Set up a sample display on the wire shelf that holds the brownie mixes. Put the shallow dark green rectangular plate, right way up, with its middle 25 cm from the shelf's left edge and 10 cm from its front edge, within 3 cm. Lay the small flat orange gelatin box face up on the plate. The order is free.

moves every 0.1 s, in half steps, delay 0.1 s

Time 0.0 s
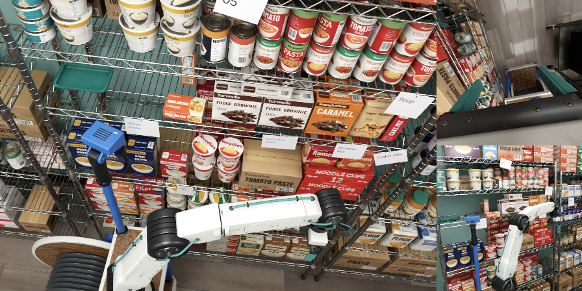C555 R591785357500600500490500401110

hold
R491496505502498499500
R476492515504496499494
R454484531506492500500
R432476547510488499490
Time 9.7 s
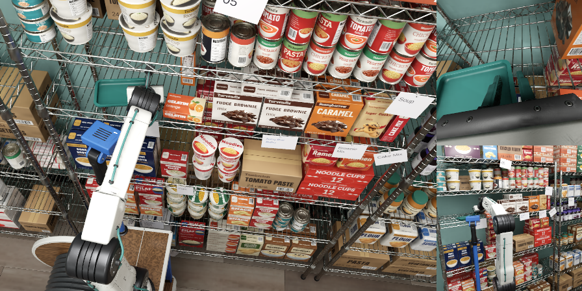C555 R459741474493557582600500508030

R539462491513538494500
R554468485516552490508
R560470479517558488500
R565472475514560487509
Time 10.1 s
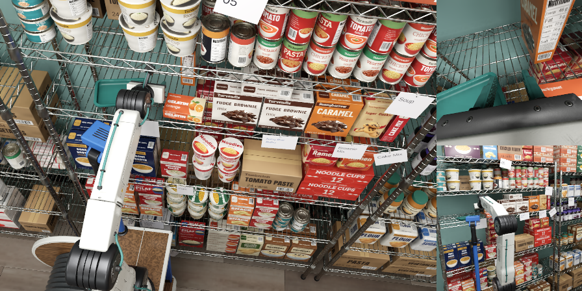C555 R469734471526547584596494473049

R567476473511562483500
R567476468508566480509
R565482469505566477500
R563486468502566476509
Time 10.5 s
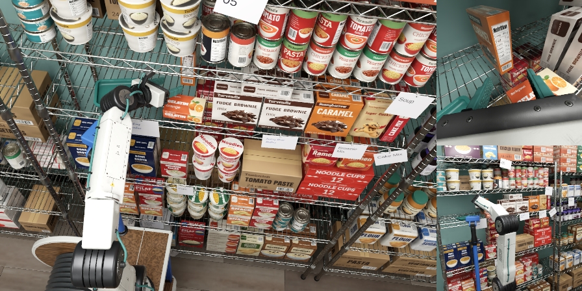C555 R484729465568535564572485432067

R558488465498568477500
R555490464493568481510
R551492463492568490500
R546494461496568501509
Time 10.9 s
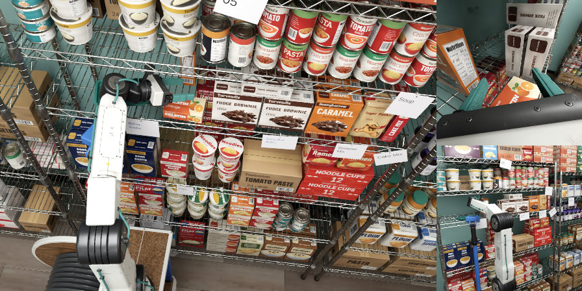C555 R496726457594526522529476407086

R534506465506566511500
R523518469516564516507
R509530478525560517500
R499538484529556515500
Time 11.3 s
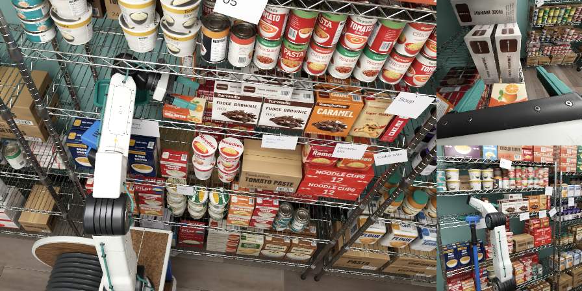C555 R501729450591536481485488402102

R492534490525542510500
R494524496517528505500
R494512496509516501500
R498506501503506501503
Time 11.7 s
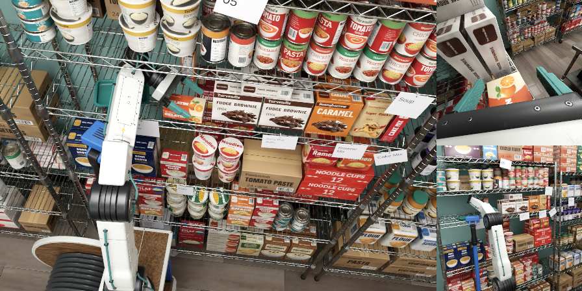C555 R500735449583544467463500407102

R499500498
hold
hold
hold
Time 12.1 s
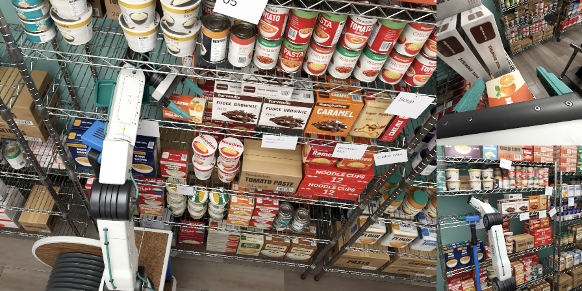C555 R500735449583545466462500407105

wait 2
R502502506501498502500
R503504509502496506505
R504512511503496509500
R501520510506496511500
